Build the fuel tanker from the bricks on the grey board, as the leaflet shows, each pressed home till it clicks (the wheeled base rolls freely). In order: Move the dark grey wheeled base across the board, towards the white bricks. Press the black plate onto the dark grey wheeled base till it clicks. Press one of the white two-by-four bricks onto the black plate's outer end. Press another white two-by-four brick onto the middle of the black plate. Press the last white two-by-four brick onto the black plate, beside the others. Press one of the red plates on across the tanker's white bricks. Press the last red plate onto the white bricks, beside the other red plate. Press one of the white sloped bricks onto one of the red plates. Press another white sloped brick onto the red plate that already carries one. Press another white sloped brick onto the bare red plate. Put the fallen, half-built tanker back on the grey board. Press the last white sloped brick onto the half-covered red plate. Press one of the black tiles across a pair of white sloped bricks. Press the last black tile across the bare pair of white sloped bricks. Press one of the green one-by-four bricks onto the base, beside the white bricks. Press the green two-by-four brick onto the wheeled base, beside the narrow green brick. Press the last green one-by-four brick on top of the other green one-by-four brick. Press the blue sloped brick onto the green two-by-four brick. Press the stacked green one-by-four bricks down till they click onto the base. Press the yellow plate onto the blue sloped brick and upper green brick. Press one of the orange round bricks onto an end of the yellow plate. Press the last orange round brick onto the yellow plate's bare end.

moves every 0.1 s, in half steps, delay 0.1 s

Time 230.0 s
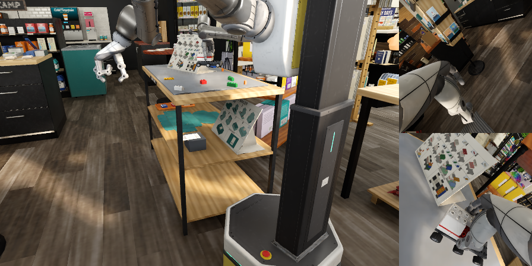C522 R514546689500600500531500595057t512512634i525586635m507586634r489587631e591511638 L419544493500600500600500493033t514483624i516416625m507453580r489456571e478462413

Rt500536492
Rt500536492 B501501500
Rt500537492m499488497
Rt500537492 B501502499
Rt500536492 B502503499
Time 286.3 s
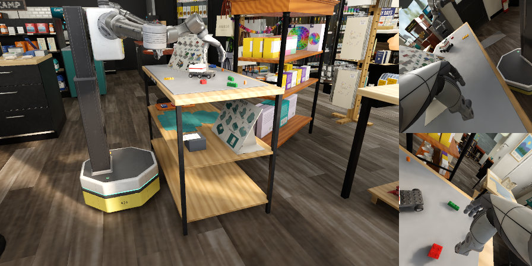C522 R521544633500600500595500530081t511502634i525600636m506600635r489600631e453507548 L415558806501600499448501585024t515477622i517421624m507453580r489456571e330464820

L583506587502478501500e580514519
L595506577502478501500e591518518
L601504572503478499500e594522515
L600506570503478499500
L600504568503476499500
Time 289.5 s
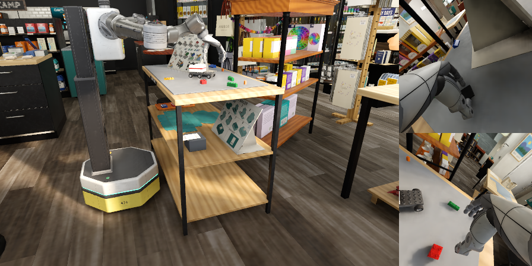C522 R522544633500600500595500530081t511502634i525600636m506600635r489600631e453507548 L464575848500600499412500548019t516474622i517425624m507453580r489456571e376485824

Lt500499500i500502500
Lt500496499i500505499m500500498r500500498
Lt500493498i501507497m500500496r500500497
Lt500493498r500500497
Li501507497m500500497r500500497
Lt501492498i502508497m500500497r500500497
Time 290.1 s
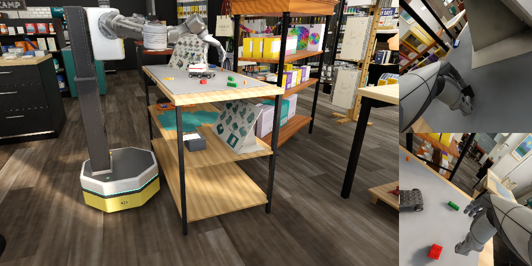C522 R522544633500600500595500530081t511502634i525600636m506600635r489600631e453507548 L464575848500600499412500548013t516470622i518429624m507453577r489456569e376485824

Rt500499500i499502500m500494499r500498500 Lt501491498i502509497m500500497r500500497
Rt499495500i496506500m499472491r499482497 Lt501491498m500500497r500500497
Rt498490500i493509500m499456472r499453478 Lt501491498i501509497m500500497r500499497
Rt498489499i493508499m500457457r500449456
Ri495506499m503475457r502465446 Lt501491497m500500497r500499497
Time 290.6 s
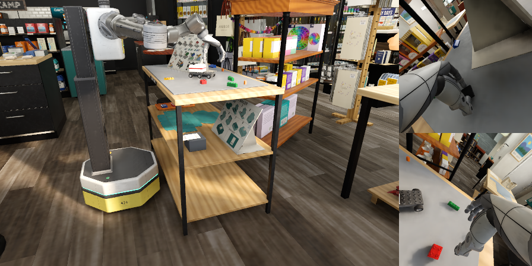C522 R522544633500600500595500530076t510497634i521606636m504572625r487578627e453507548 L464575848500600499412500548012t516469623i518429624m507453572r489456564e376485824

Rr501488462
Rr501498483 Lt501491497m500499497r500499498
Rm500499496r500500495
Rm500500498
hold
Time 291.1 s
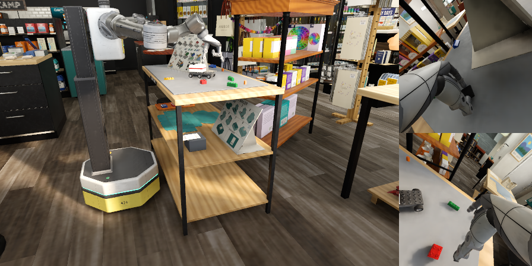C522 R522544633500600500595500530073t509490633i517612634m507547581r489543572e453507548 L464575848500600499412501548013t516469623i518429624m507452568r489454561e376485824

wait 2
R503502503500488500500 L499490497
R510506507500474500500 L499480497
R518508510500462500500 L502466492500504500500
R521510513500454500500 L507458485500510500500
R526514517503450499500 L516452476502516501500
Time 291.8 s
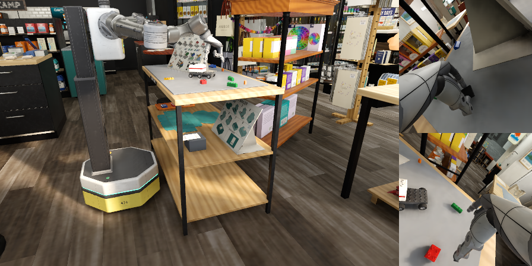C522 R524545635500600499589500546073t509490633i517612634m507547580r489543571e454507548 L464571847500600499413501549013t516469623i518429624m507452568r489454561e375483824

R533516521503448499500t501505501i500494501 L524446464500518500500
R538520525502448501500t501508501i499491501 L534440452500520500500
R543524529500448500500t502511501i500489501 L539436445500520500500e531476489
R549526530501448498500t502510500i500494500 L543430436500520500500e538472487
R550526533501448498500t501504500i500495500 L548424429500520500500e541472484
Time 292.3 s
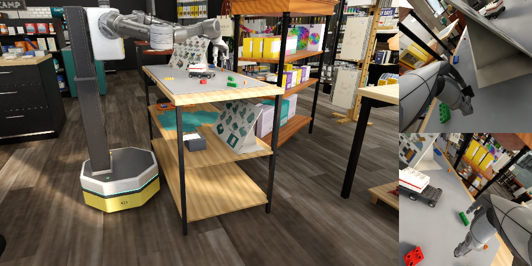C522 R534551641499600500558501582061t510498634i516603635m507547580r489543571e460508556 L472557837500600500422500563013t516469623i518429624m507452568r489454561e379478823

R548526532501448498500t501503500i500497500 L552418424500520500500
R545524529501448498500t500507500i500492500m500500499r500500499 L554416423498520499500
R540520525501448498500t500501500i500499500m499500500r501500500 L553416425498520499500
R533520523499448497500t500505500i500495500 L553418425500520500500e564478470
R526520519499448497500t500498500i500503500m500500501r500500501 L554418423500520500500e568472463
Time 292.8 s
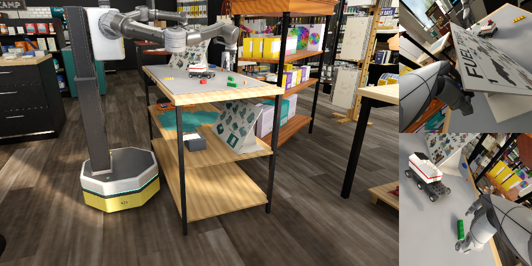C522 R547558650499600501513499599048t511507634i516594635m507547580r489544571e473512576 L486536818500600500435501576013t516469623i518429624m507452568r489454561e389470818

R519518512498450499500 L552418422500520500500e572474458
R508516507500458500500 L552418422500520500500e576478453
R499514502501468498500 L553418420498520499500e578480445
R497508497499484497500 L546420414498520499500e575480442
L536426407500520500500e566480443
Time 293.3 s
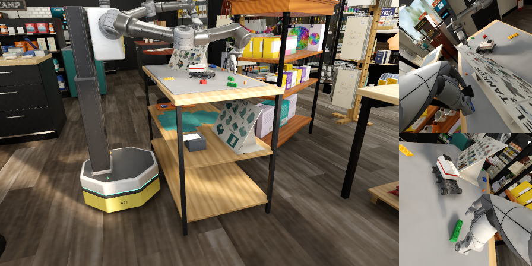C522 R551563653500600501472499596051t511505634i516597636m507547581r489544572e481511597 L501514797500600499451501587013t516469623i518429624m507452568r489454561e405462808

R496496499 L523438396500520500500e552478449
R496496499500500500500 L509454387500520500500e538480460
L491472384500520500500e521484473
L479488380500520500500e510488482
L473506380498520499500e516494484
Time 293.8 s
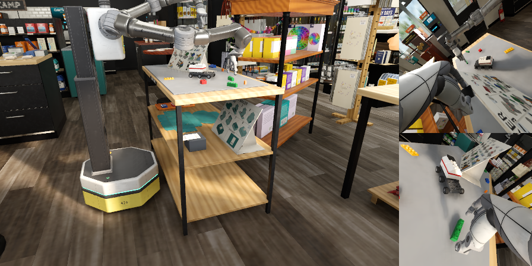C522 R551564653500600500470499595051t511505634i516597635m507547581r489544572e481511598 L507500769500600500468500595013t516469623i518429624m507452568r489454561e415455797

L475522381498520499500e521502481
L485538384498520499500e533514475
R497498501 L492550388498520499500e544522468
L498560394498520499500e553528460
L503568398498520499500e557536453
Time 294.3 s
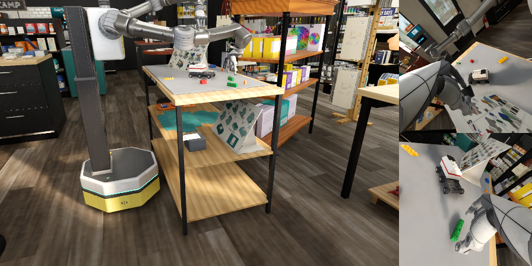C522 R551564653500600500470500595051t511505634i516597635m507547581r489544572e482511598 L502507738500600500486500599013t516469623i518429624m507452568r489454561e420455792

L504570401498520499500e559542447
L506570401498520499500e559546441
L506570403498520499500e558548437
L507570406498520499500e555552432
R496498501 L506564414499520497500e549550432
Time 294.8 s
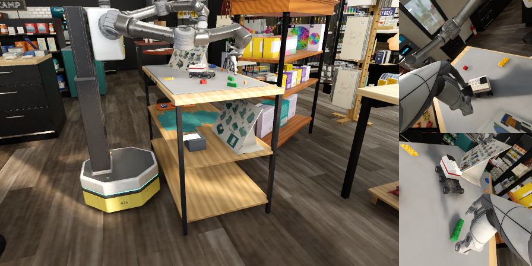C522 R551564653500600500470500595051t511505634i516597635m507547581r489544572e482511598 L504526710499600499505501600013t516469623i518429624m507452568r489454561e434464778

L504560422501520498500
L502552434501520498500
L501550446498520499500
L500544460498520499500
L498540474501518498500
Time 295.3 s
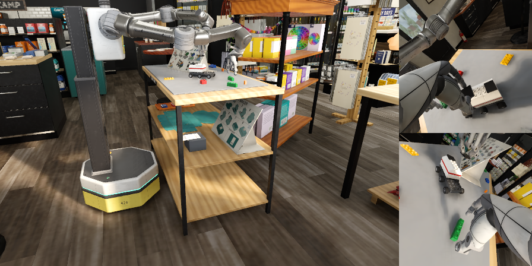C522 R551564653500600500470500595051t511505634i516597635m507547581r489544572e481511598 L507543690499600499524501597013t516469623i518429624m507452568r489454561e445477761

L498532487501516498500e512528462
L497524495498512499500
L497512501498506499500
hold
hold
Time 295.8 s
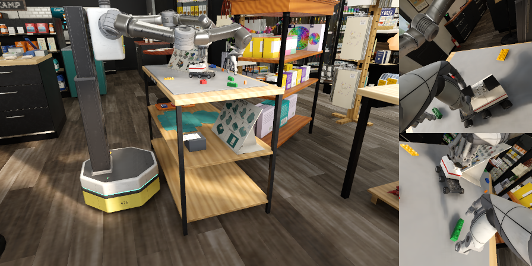C522 R551564653500600500470500595051t511505634i516597635m507547581r489544572e481511598 L507551686499600498536502593013t516469623i518429624m507452568r489454561e447484754

L496498501
hold
hold
L497496503
L496496505
hold
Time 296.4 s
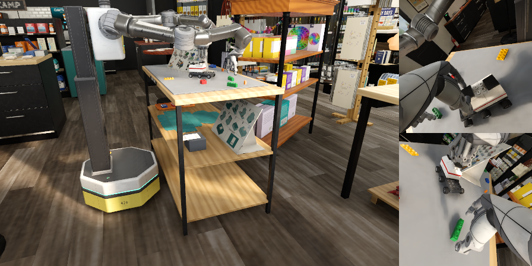C522 R551564653500600500470500595051t511505634i516597635m507547581r489544572e481511598 L507551686499600499536502593013t516469623i518429624m507452568r489454561e447483755

hold
L496498501
hold
L496502501
L494506500500502500500
L494508500498504499500
L496506501
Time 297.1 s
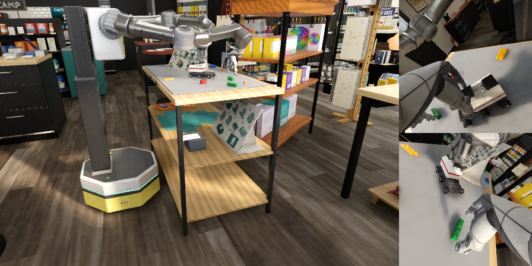C522 R551564653500600500470500595051t511505634i516597635m507547581r489544572e481511598 L506552686499600498537502593013t516469623i518429624m507452568r489454561e447484755

hold
L495502503
L495504503
L497504501
L497504501
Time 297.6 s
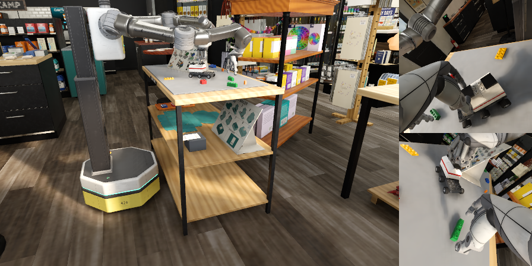C522 R551564653500600500470500595051t511505634i516597635m507547581r489544572e481511598 L506553687500600498538502592013t516469622i518429624m507452568r489454561e447485755

hold
hold
hold
L496508501t503486496i502515493m500500501
L496514501t504478493i504522489
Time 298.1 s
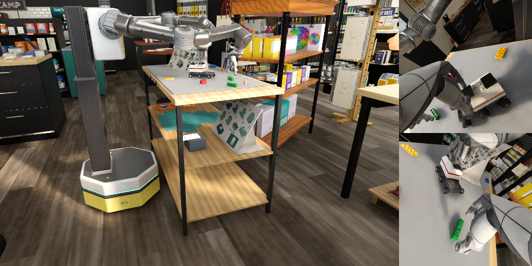C522 R551564653500600500470500595051t511505634i516597635m507547581r489544572e481511598 L506553686500600498538502593013t516469622i518429624m507452568r489454561e447486755

L496516501t504476492i505523488
L497518501t504475491
L497520501t504475491m500500499r499499500
L497524503t502476491i491518492
Lt501487496i496499504
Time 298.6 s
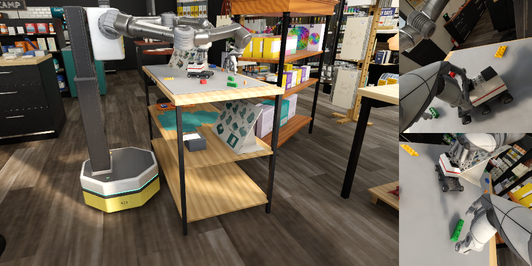C522 R551564653500600500470500595051t511505634i516597635m507547581r489544572e482511598 L507555687500600498537502593000t518460619i525448613m507452568r489454561e447487755

L492516493t500488497
Lt501487497i499500504r500500499
Lt501488498i499499505
Lt501490498i499497505
Lt500493499i498494506
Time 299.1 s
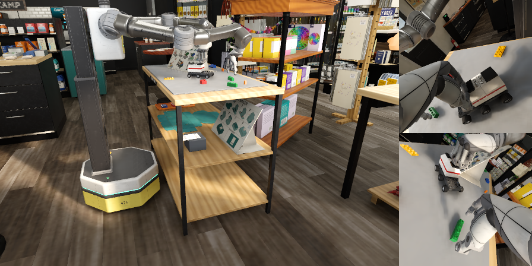C522 R551564653500600500470500595051t511505634i516597635m507547581r489544572e482511598 L507556688500600498538502593000t518462620i522449615m507452568r488453560e448487755

Lt500496500i498490507r500500501
Lt500498501i498488507m500500502r501501502
hold
Lt500496500r500501502
Lt500496500i498491506m500501502
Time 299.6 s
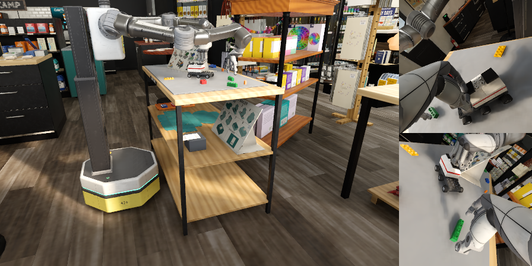C522 R551564653500600500470500595051t511505634i516597635m507547581r489544572e482511598 L507556687500600498538502593000t517465621i521447616m507452569r489454562e448487755

R497498501 L493510496r500500502
R497498503498500499500 L494506498m500501502
L496502501m500500502r500501502
L497500501
L496498501t500499499i498490505m500500502r500501502e503496490
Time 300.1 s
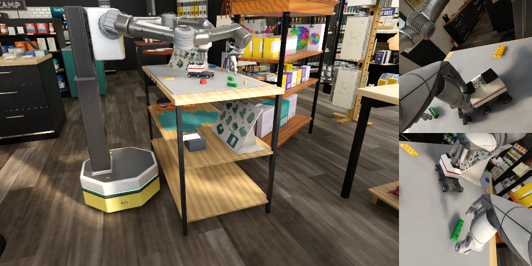C522 R551564653500600499470500595051t511505634i516597635m507547581r489544572e482511598 L507555688499600498538502592000t517464622i521444618m507453572r489455564e447487755

L496496501t499506500i497485505m500501504r500501504e503496490
L496494501t498511500i497481505m500502505r500501506
L496494501i497484504r500501505
R496496501 L496494501i498486503m500500502
L495494503i498491502m500498503
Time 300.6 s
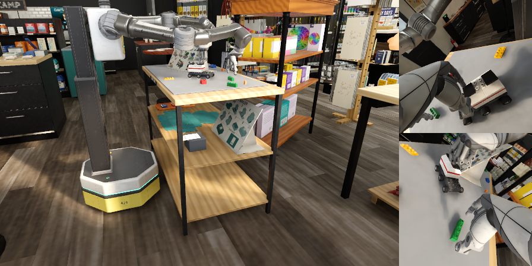C522 R551564653500600500470500595051t511505634i516597635m507547581r489544572e482511598 L507554687499600498538502592017t516474622i517426623m507455578r489457571e447486755

L497484503i500496500
L495472503i500502499m500499502
L491458508500490500500
L486446517500480500500i500503500
L482434530500470500500e474444555
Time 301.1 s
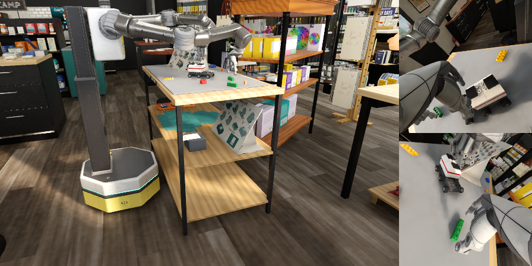C522 R551564653500600500470500595051t511505634i516597635m507547581r489544572e481511598 L506547689500600498533502594021t516475622i517422623m507453580r489457571e447482757

L475426538500462500500
L470414547500456500500
L467406552500456500500e442418570
L465400558500456500500e434412563
L462400559500458500500e427414557
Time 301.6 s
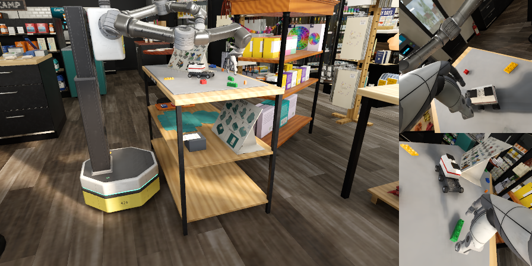C522 R551564653500600500470500595051t511505634i516597635m507547581r489544572e481511598 L500528699501600499501501600021t516475622i517423624m507453580r489457571e435462776

L458406566500458500500e420420554
L455414574500456500500e412428552
L450428585499456502500e406438552
L445444594499458502500e399450552
L441464599500458500500e396462551
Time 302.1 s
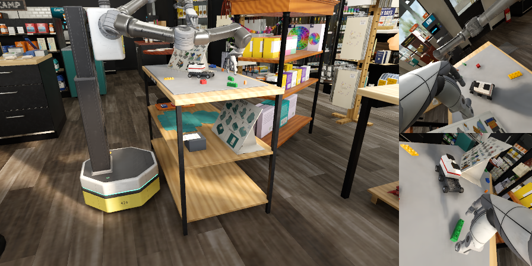C522 R551564653500600500470500595051t511505634i516597635m507547581r489544572e482511598 L488503720501600499457502590021t516475622i517423624m507453580r489457571e410439792

L440480603502456501500e395474546
L437490604502456501500e394484542
L437496606502458501500e395494540
L437498606502458501500e398502537
L439498605501456503500e401514534
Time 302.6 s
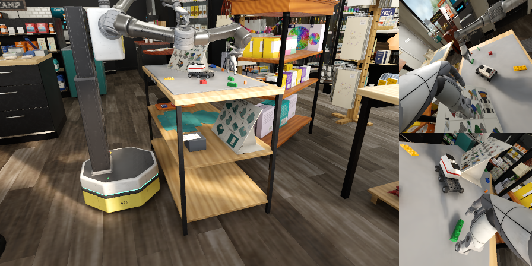C522 R551564653500600500470500595051t511505634i516597635m507547581r489544572e482511598 L472499748502600499425502566021t516475622i517423624m507453580r489457571e379433805

L439500605501456503500e404526532
L439500605502458501500e404536530
L439498606502458501500
L437500606503456503500
L439510606503456503500
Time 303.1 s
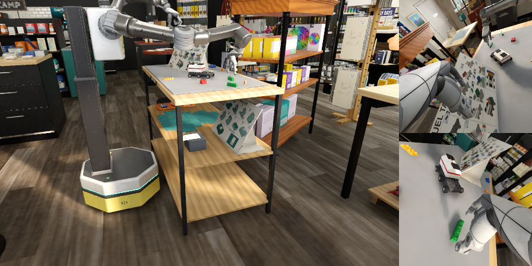C522 R551564653500600500470500595051t511505634i516597635m507547581r489544572e482511598 L456499776502600499405502531021t516475622i517423624m507453580r489457571e350441814

L442520603504456501500
L443536599502456501500
L445550594501456503500
L451568587503456503500
L457580576503456503500
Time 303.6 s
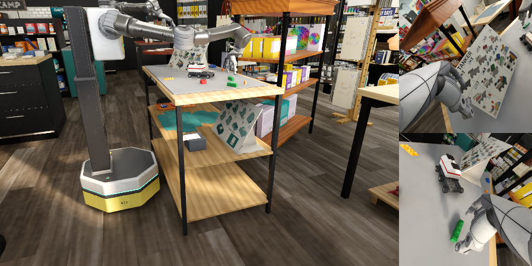C522 R551564653500600499470501595051t511505634i516597635m507547581r489544572e482511598 L441509802502600499400502491021t516475622i517423624m507453580r489457571e329460818

L462588568503456503500
L463590562504456501500
L467586557502456501500e494498498
L470576549502456501500e506486500
L475564540502456501500
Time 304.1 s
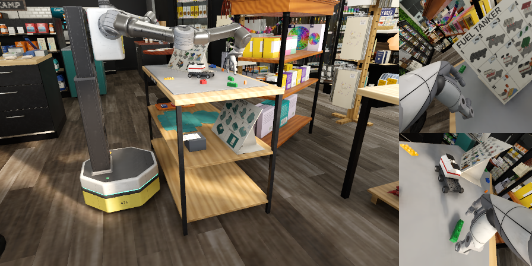C522 R551564653500600499470501595051t511505634i516597635m507547581r489544572e482511598 L432532819501600499412501452021t516475622i517423624m507453580r489457571e320467817

L481552532502458501500
L486538523502464501500
L488526517501472503500
L493512508502484501500
hold
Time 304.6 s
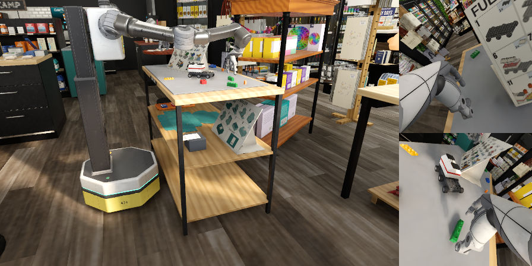C522 R551564654500600499470501595051t511505634i516597635m507547581r489544572e482511598 L428543826500600500432500427021t516475622i517423624m507453580r489457571e324465818

hold
L498498499
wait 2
L499498497
R499498497 L499498496
hold
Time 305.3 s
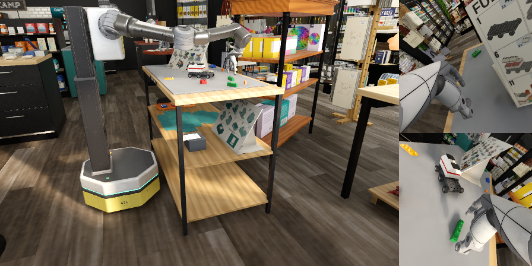C522 R551564653500600499470501595051t511505634i516597635m507547581r489544572e482511598 L428544827500600501433501426021t516475622i517423624m507453580r489457571e325465818

hold
hold
R496508499
R498518499
R498526499
R498528499
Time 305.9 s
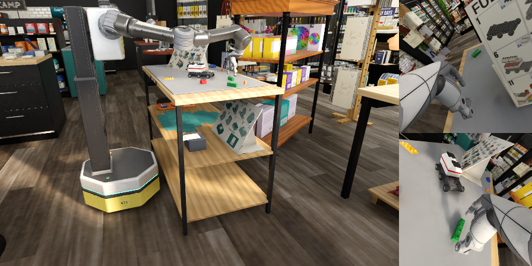C522 R551566653500600499470501595051t511505634i516597635m507547581r489544572e482512599 L428544826500600501433501426021t516475622i517423624m507453580r489457571e325465818

R496524499
R496518499t500501500i500499500
R498510499t501504500i500495500
R499504497t501508500i500492500
Rt502510500i500490500
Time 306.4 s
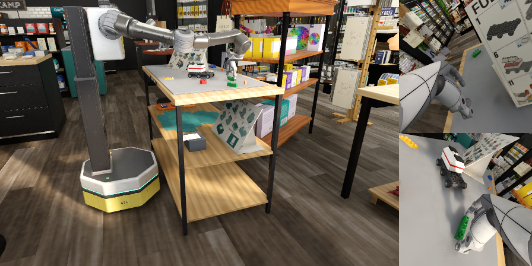C522 R551572654500600499470500595049t511506634i516596635m507547581r489544572e481514601 L428544826500600501433501426021t516475622i517423624m507453580r489457571e325465818

Rt502510500i500489500
Rt500499500i500499500
Rt500507499i501492499m500500498r500500498
Rt501517498i502483498m500500496r500500497
Rt501524497i502478497r500500497
Rt501523497m500500497r500500497
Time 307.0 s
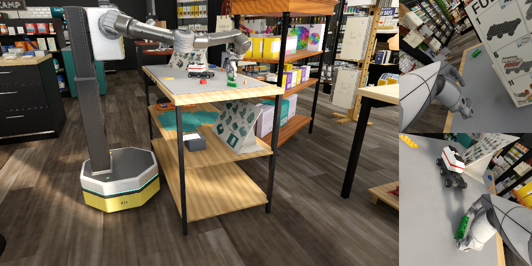C522 R551572654500600499470501595039t512513634i517588635m507547579r489544570e481514601 L428544826500600501433501426021t516475622i517423624m507453580r489457571e325465818

Rt501524496i501477496m500500497r500500497
Rt501524496m500500497r500500497
Rt502524496m500500497r500500497 Lt499503503i499496504
Rt501523497m500500497r500501497 Lt497512510i498485511
Rt501523497m500500497r500501497 Lt495525512i499473511
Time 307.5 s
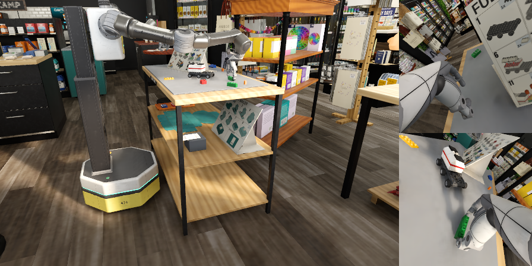C522 R551572654500600499470501595037t513514634i516587635m507547574r489544565e481514601 L428544826500600501433501426022t515475622i517422625m507453580r489457571e325465818

Rt501524497m500500497r500501497 Lt495529508i501472506
Rt501524496m500500497 Lt496523502i501484501
Rt501524496m500501497r500501498 Li501492499
Rt501524496 Lt499505499
Rt501524496r500502499
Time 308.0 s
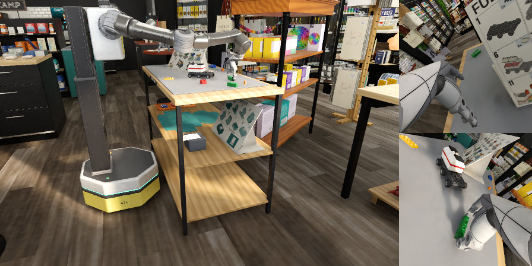C522 R551572654500600499470501595038t513514634i516587635m507548569r489545561e481514601 L428544826500600501433501426071t509508634i516390635m507453580r489457571e325465818

R496498499t501524496
R496490499t501524496
R494480500t501524496
R485474508501508498500t501524496
R473474519500516500500t501524496
R457476528502524501500t501524496
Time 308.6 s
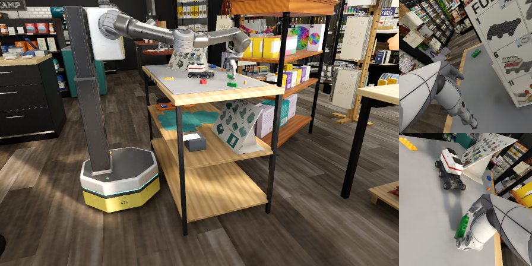C522 R550569655501600499472501596038t513514634i516587635m507548568r489547560e481514597 L428544826500600501433501426073t509510633i516390635m507453580r489457571e325465818

R445480539502528501500t500524496e477510440 L499496497
R432482548502530501500t500524496
R424480555502532501500t500524496
R418480560502532501500t500524496
R420480560502532501500t500524496
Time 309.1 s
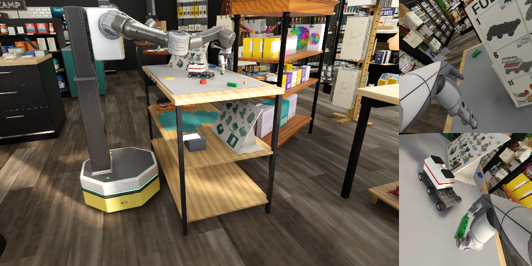C522 R535563666501600499497501600038t513514634i516587635m507548568r489547560e475516582 L428543826500600501433501426073t509510633i516390635m507453580r489457571e325465818

R428482555502532501500t500524496
R435484546501532503500t500524496i503477496
R445490539501532503500t500524496
R457496530502532501500t500524496
R471508518502526501500t500524496
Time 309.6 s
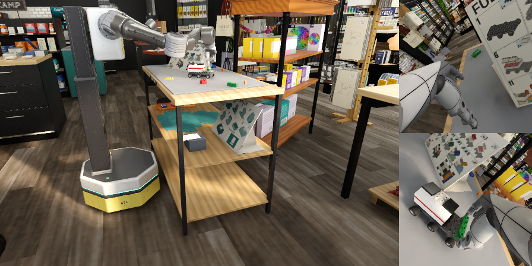C522 R518559679500600499524501597038t513514634i516587635m507548568r489547560e472519578 L428544826500600501433501426073t509510633i516390635m507453580r489457571e325465818

R485516508502520501500t500524496
R495512503t500524496
Rt500524496
R499498497500500500500t500524496
Rt500524496
